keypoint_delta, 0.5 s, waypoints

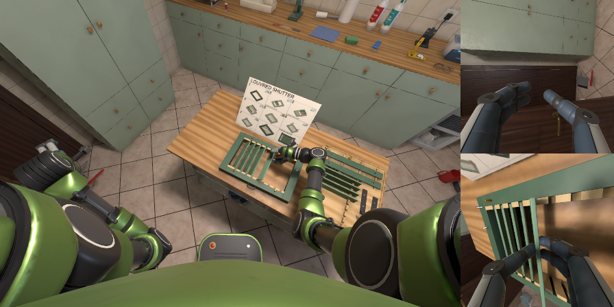R 231 853 458, -48 84 25, 74 54 -40, 0, tips 0 -8 144, 12 9 146, -12 9 146. L -582 509 302, -71 26 66, 16 96 -21, 20, tips 0 19 146, 12 -18 147, -12 -18 147. Base. Camera 931, 0 87 49, 100 0 0

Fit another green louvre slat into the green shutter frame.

R497513502503502498496497502t500527483i500476487m500474486 L500500500499496501501504499t500500500i500500500m500500500 B500500500
